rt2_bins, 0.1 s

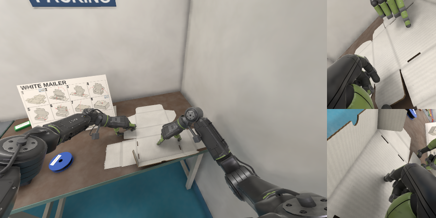R 480 -179 864, 19 -3 -98, 10 99 -1, 69, tips 16 -10 122, 15 104 124, 6 44 74, -10 40 66, -22 39 60. L 605 20 867, 9 -24 -97, 3 97 -23, 26, tips 17 -17 108, 17 -73 108, 7 -44 74, -10 -40 66, -22 -39 60. Base. Head -18 40. Camera 99 -24 1428, 73 -24 -64, -31 -95 0

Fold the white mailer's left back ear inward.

0 128 128 128 128 128 128 111 128 128 128 128 128 128 128 128 128 128 128 128 128 128 128 128 125 133 119 128 131 225 128 128 128 128 128 128 128 128 128 128 128 128 128 128 128 128 128 128 128 128
